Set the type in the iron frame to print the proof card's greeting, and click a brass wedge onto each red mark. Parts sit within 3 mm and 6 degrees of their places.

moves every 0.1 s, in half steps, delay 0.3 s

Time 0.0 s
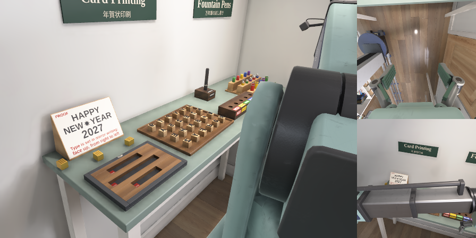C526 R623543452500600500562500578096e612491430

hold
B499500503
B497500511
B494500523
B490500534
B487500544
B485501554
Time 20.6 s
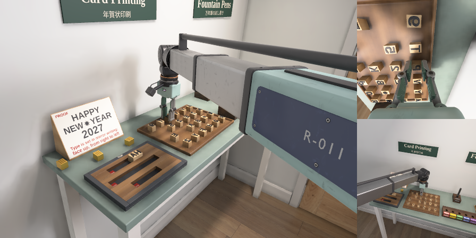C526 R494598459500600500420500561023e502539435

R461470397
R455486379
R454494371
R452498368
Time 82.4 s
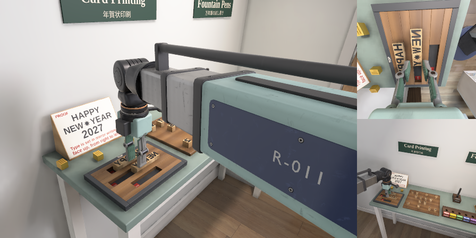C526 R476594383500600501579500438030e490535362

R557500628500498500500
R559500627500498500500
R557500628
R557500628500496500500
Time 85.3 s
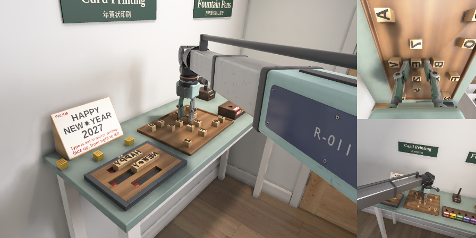C526 R512598460500600500582500442035e518539436

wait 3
R500488500
R498474496
R489454477
R477444451500502500500
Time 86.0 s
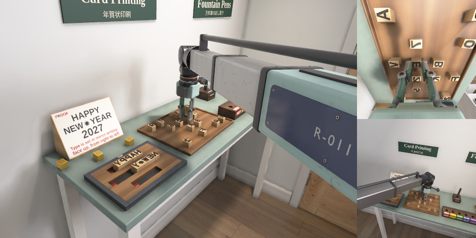C526 R512598460500600500582500442023e518539436

R462454416
R450472391
R442488375500502500500
R439496369
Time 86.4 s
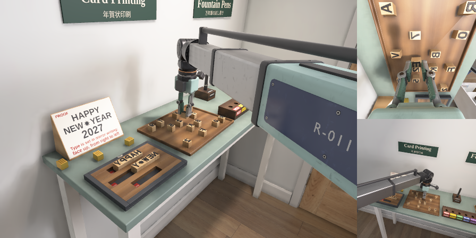C526 R509591456500600500582500442023e516534433

R438498368500504500500
R440500367
R438500366
R438500366498502501500
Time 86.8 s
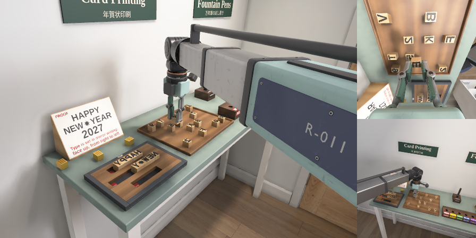C526 R500589436500600501581500441023e509531414

R438500366
R438500366498502501500
R438500366
R438500368500504500500
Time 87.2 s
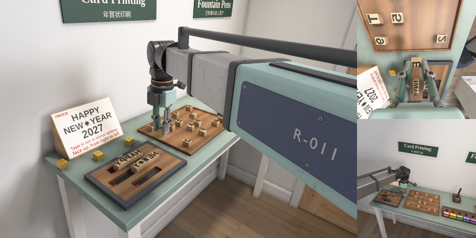C526 R491589417500600501580500440023e501530393

R442502375
R450506387
R461512414498502501500
R474516441
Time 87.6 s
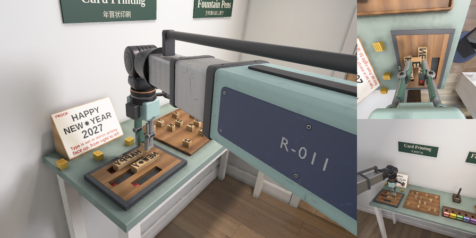C526 R479589392501600501579500439023e493530373

R485514469
hold
R498502496
hold
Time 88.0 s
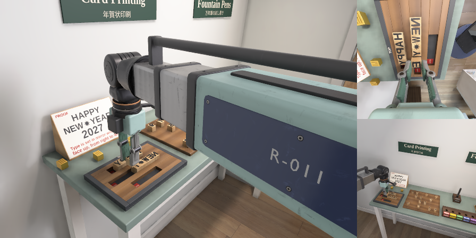C526 R473591378500600500578500438023e488531359

hold
R500508500
R500518500
R500524500
R500526500
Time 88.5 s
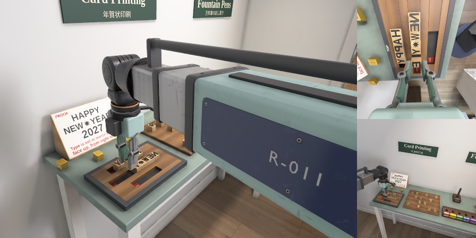C526 R472591377500600500578500438023e487532357

R500526500
R501524502
R502518504
R503514505
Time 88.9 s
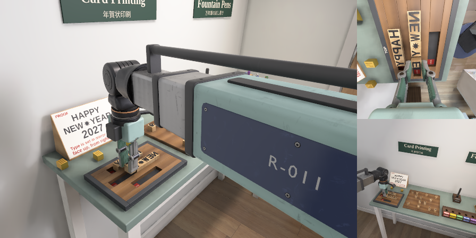C526 R472595377500600500578500438023e487535358

R504508505
hold
hold
R500500500
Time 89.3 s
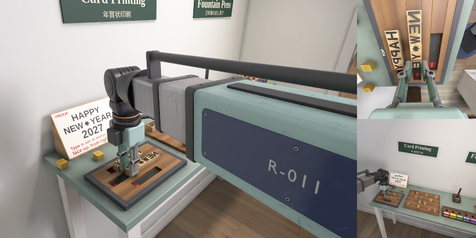C526 R472598378500600500578500438023e487538358

hold
hold
R500500500500500500510
R500500500500500500507
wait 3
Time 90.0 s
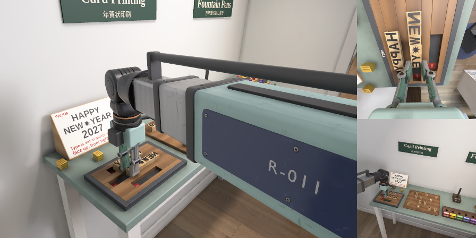C526 R473598378500600500578500438023e487538358

hold
R500494500
R500482500
R505468515
R516458543
R528460577500498500506
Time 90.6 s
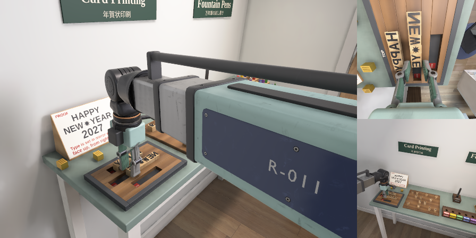C526 R473598378500600500578500438030e487538358

R540474607
R547488626
R552496635
R553500637500498500500
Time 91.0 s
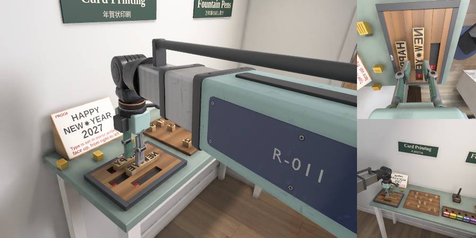C526 R475592384500600500579500438030e489533363

R553500637
R553500637
R553500639
R553500639502498499500
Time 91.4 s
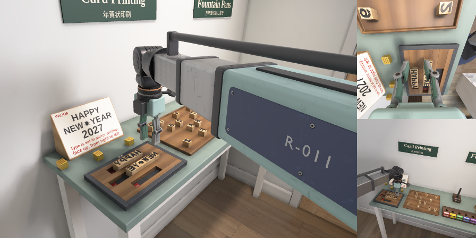C526 R483591405500600500579500439036e495532383

R553500639
R553500637
R553500637
R553500637
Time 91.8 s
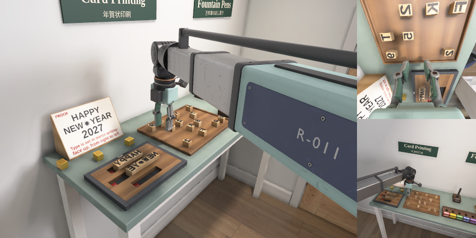C526 R493591430500600500580500440036e501532405

R553500637500498500500
R553500639
R553500639
R551502633502498499500
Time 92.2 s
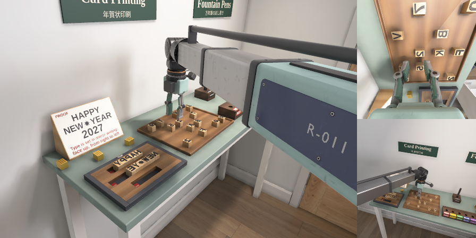C526 R502591453500600500580500440036e508532426

R549504625
R539508603
R528514573
R515516541
